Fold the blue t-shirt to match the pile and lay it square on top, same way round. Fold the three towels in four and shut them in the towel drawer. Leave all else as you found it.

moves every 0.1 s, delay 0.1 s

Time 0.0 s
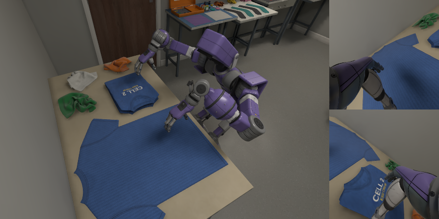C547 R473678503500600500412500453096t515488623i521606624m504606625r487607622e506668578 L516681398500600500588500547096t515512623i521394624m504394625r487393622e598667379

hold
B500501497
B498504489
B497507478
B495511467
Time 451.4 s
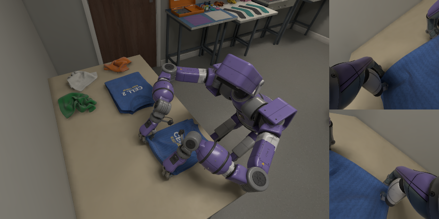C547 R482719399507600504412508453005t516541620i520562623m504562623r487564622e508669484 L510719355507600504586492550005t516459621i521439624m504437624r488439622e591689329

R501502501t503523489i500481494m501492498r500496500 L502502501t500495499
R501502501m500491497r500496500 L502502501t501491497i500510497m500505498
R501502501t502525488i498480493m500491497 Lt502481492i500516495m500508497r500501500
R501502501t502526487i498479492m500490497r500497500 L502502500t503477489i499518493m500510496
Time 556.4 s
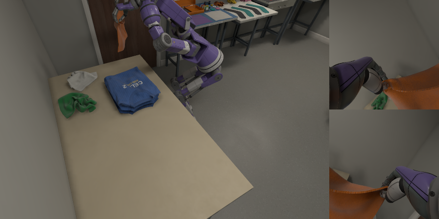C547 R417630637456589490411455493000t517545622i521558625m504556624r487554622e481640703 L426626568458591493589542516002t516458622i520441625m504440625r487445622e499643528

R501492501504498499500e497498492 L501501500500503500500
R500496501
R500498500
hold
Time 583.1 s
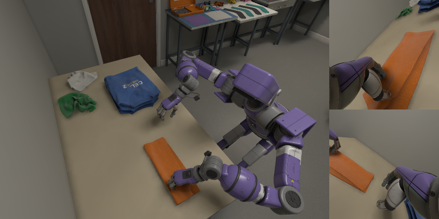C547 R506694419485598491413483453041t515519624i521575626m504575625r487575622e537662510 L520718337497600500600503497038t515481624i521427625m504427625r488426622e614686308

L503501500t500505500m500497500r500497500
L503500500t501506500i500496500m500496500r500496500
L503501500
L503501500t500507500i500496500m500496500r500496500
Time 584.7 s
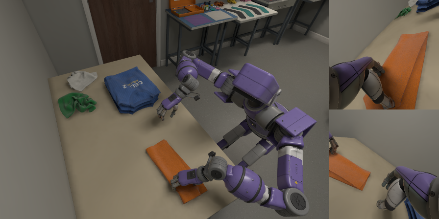C547 R506694419485598491413483453041t515519624i521575626m504575625r487575622e537662510 L525719337497600500600503497076t515501624i521409625m504410625r487408622e618686306

L504501500t500506500m500495500r500498500
L503502500t500507499i500495500m500496500r500496500
L502502500t500505500
L502501500t500503500
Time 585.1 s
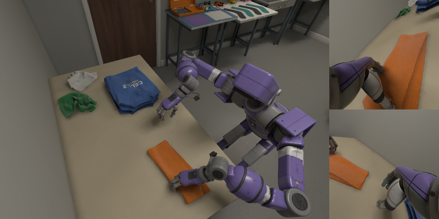C547 R506694419485598491413483453041t515519624i521575626m504575625r487575622e537662510 L526719337497600499600503497090t515508624i521403625m504403625r487403622e619686306

Lt500501500
Lt500499500i500501500m500501500r500501500
Lt500489502i500506501m500504500r500506500
Lt500480503i500511501m500506500
Lt501479503i500510501m500506500r500505500
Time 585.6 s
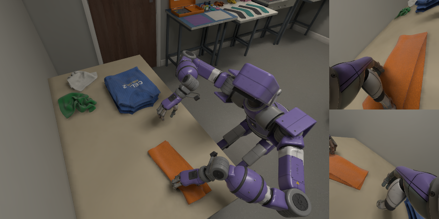C547 R506694419485598491413483453041t515519624i521575626m504575625r487575622e537662510 L527719337497600500600503497089t515508624i521404626m504403625r487404622e619686306

Lt501488501i500505500r500503500
Lt501496500i500501500r500503500
Lt500501499i500498499r500503500
R500500499 L499502500r500503500
R501501497 L500499500t500502499i500497499m500499500r500499500
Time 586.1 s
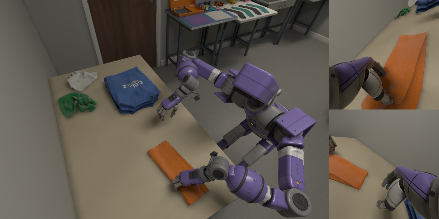C547 R506694419485598491413483453041t515519624i521575626m504575625r487575622e537662510 L527718337497600499600503497069t515495626i521412626m504409625r487411622e619686306

R502501494 L500495500t500504499i500496500m500497500r500495500
R504502490 L501489499t501505499i500495500m500496500r500493500
R506502487500500501500 L502484499t501502499i500499500m500500501r500498500
R508503484500499501500 L504482499500500501500m500501500
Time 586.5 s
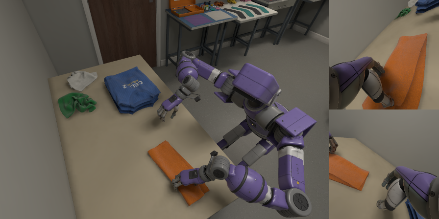C547 R506694417485598491413483454041t515519624i521575626m504575625r487575622e536661508 L527716337497600500600503497077t515499625i521407625m504406625r487407622e619686306

R510504482500498501500 L505483498500500502500t500497500i500502500m500503500r500502500
R511504480500497501500 L507485497500500503500t500496500i500502500m500501499r500503500
R511503480499496501500 L508487496500500503500t500489501i500505501m500502500r500506500
R512503480499495502500 L510488495500500503500t500496500i500505500m500505500r500504500
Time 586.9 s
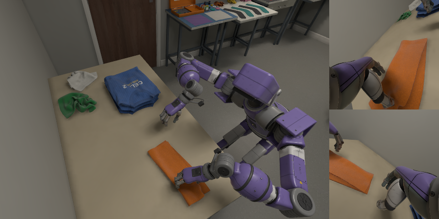C547 R510696411484598491414482452041t515519624i521575626m504575625r487575622e532660501 L529710337495600500600505497075t515498624i521408625m504408625r487408622e621683305

R512503482499495502500 L511489493501500504500t500496500i500502500m500502500r500505500
R513503481499495502500 L512491492501500504500t500490500i500505500m500504500r500504500
R513503481498496502500 L514492491500500504500t500496500i500503500m500504500r500504500
R514503482498496502500 L515493490500500503500t500498500i500504500m500505500r500504500
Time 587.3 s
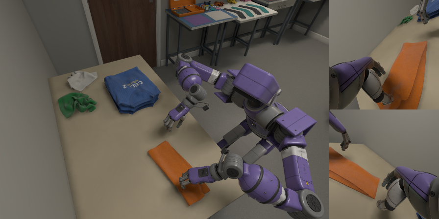C547 R514697403482598489418479447041t515519624i521575626m504575625r487575622e529659495 L533705334490599500599510497063t515491624i521413626m504411625r488414622e628682303

R514503483498496502500 L516494489500500503500t499500500i500504500m500505500r500505500
R513502485499496501500 L515496490501500503500t500499500i500505500m500505500
R510502487499496501500e498494488 L513498491500500503500t500498500i500504500m500505500r500503500
R508501490e498495491 L510500493500500502500t500497500m500501500
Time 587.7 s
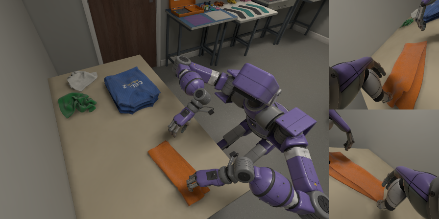C547 R520698395480597486422475443041t515519624i521575626m504575625r487575622e527659489 L538703330485599500599515497053t515486625i521419626m504418625r488420622e637682302

R506501493500498501500 L507500495t501490499i500505499m500502500
L504499497t500498500i500503500m500501500
Lt500502500i500499500m500502500
R500500500 L500500500i500498500
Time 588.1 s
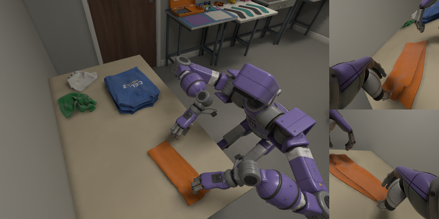C547 R523698391479597485424474440041t515519624i521575626m504575625r487575622e526658486 L542702327483598500598517497042t516480624i521424625m504421625r488421622e641682301

L500500500500500501500
hold
L500500500
hold
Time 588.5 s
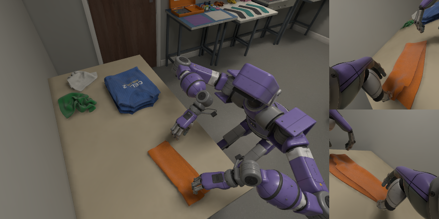C547 R523698391479597485424474440041t515519624i521575626m504575625r487575622e526658485 L542702327482598500598518497046t515484624i521423625m504422625r488421622e642682301

L500501500500498499500
L499501500501496499500r500501500e498496500
L499500500501493498500
L499501500500491498500t500499500
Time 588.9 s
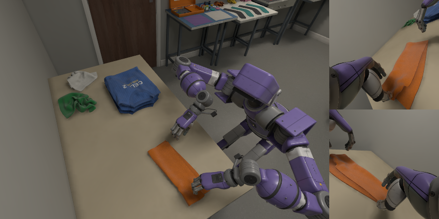C547 R523698391479597485424474440041t515519624i521575626m504575625r487575622e526657485 L542703327483598500598517500046t515484624i521423625m504422625r488422622e642682301

L499503501501488497500i500501500m500501500
L498505500501486497500i500500501m500500501r500501500
L498506500501484497500t500495500i500503500m500501500
L498508500500484497500t500499500i500501500m500501500r500501500
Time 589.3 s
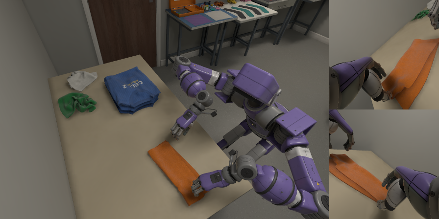C547 R523698391479597485424474440041t515519624i521575626m504575625r487575622e526657485 L542704327486599499598514516045t515483624i521423626m504423625r488422622e638681301

L498509500501485496500
L498511500501485496500t500501500i500501500m500501500r500501500
L498512500501484497500i500501500m500501500
L498513500500485497500
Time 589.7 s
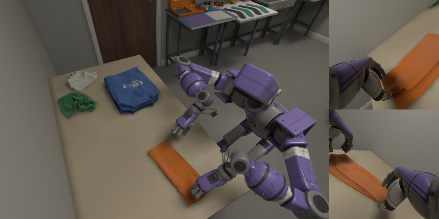C547 R523698391479597485424474440041t515519624i521575626m504575625r487575622e526657485 L541708327492600498591508540042t515482624i521425625m504424625r488424622e632682302

L498515500500490497500
L499517499500494498500
L499517499
L499514499
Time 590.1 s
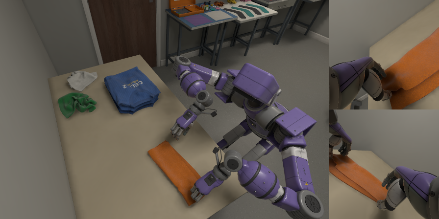C547 R523698391479597485424474440041t515519624i521575626m504575625r487575622e526657485 L541714327496600498585505552042t515482624i521425625m504424625r488424622e628684303

L499511500e503500499
L500508500e503499499
L500504500e501501500
hold
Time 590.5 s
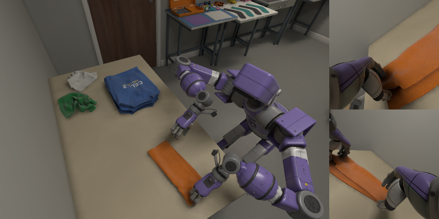C547 R523698391479597485424474440041t515519624i521575626m504575625r487575622e526657485 L540718327496600497585505552042t515482624i521425625m504424625r488424622e628685303

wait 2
Lt500498500i500501500m500501500r500505500
Lt500493499i500504499m500502499r500507500
Lt500496500i500503500m500504500r500503500
Lt500497500m500501500r500503500
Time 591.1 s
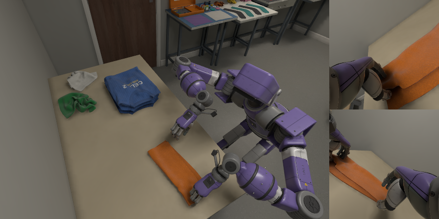C547 R523698391479597485424474440041t515519624i521575626m504575625r487575622e526657485 L540719327496600497585505552038t515479624i521427625m504425625r488428622e628686303

Lt500494499i500504500m500502500r500503500
Lt500493498i500505499m500503499r500504500
Lt500494499i500505499r500503500
Lt500496500i500504500m500503500r500503500
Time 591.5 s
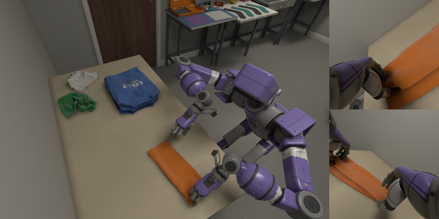C547 R523698391479597485424474440041t515519624i521575626m504575625r487575622e526657485 L540719327496600497585505552030t515474624i521430625m504428625r488432622e628686303

Li500502500
Lt500497500i500503500m500503500r500502500
Lt500497500i500503500m500503500r500503500
Li500503500m500503500
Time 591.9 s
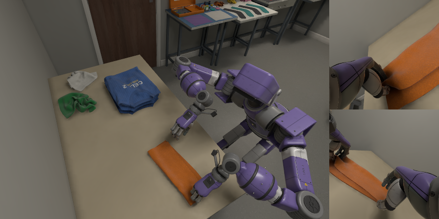C547 R523698391479597485424474440041t515519624i521575626m504575625r487575622e526657485 L540719327496600497585505552020t515468623i521435625m504431625r488435622e628686303

Lt500497499i500503499m500503500r500503500
Lt500497499i500503499m500503500r500503500
Lm500503500
Lt500498500
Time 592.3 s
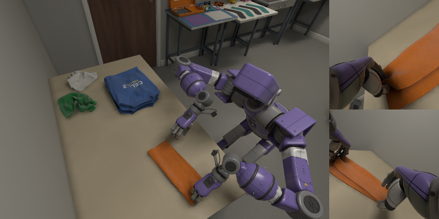C547 R523698391479597485424474440041t515519624i521575626m504575625r487575622e526657485 L540719327496600497585505552014t516465623i521438624m504435625r488438622e628686303

Li500502500r500501500
Lm500501500
Lt500498500i500502500m500502500r500501500
Li500502500r500502500
Lt500498500i500502500
Lt500498500i500503500m500502500r500502500
Lt500497499
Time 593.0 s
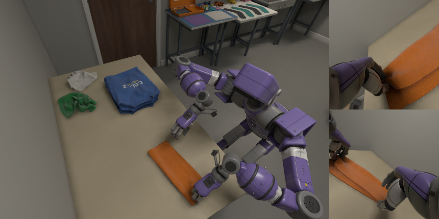C547 R523698391479597485424474440041t515519624i521575626m504575625r487575622e526657485 L540719327496600497585505552007t516462623i521441625m504439625r488443622e628686303

Li500503499m500503499r500502500
Lt500496499i500503499
hold
hold
Li500503499r500501500
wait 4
L500499500500500501500
L500497500499500502500
L499494500498500503500
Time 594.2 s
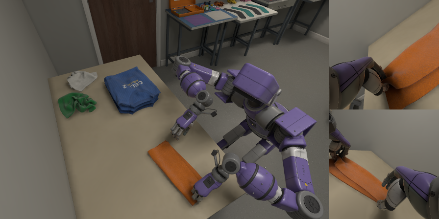C547 R523698391479597485424474440041t515519624i521575626m504575625r487575622e526657485 L540718327495600497585505552005t516461623i521442625m504440625r488445622e628686303

L499492500498500504500
L499490500497500505500
L499489501496500506500
L500488501496500507500i499504499
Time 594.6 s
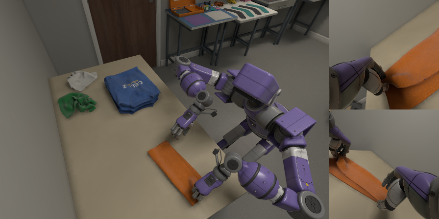C547 R523698391479597485424474440041t515519624i521575626m504575625r487575622e526657485 L540716327491599495585510552005t516461623i521442625m504440624r488445622e629685303

L500488501496500507500
L501489501495500508500
L501490502495500508500m500502500
L501491502495500509500
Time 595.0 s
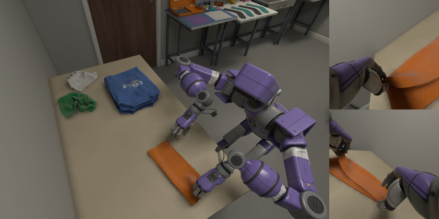C547 R523698391479597485424474440041t515519624i521575626m504575625r487575622e526657485 L539710327480597488583523551005t516461623i521442625m504440624r488445622e631685303

L501491501495500509500
L502493501495500508500
L502494502496500506500
L501496502497500504500
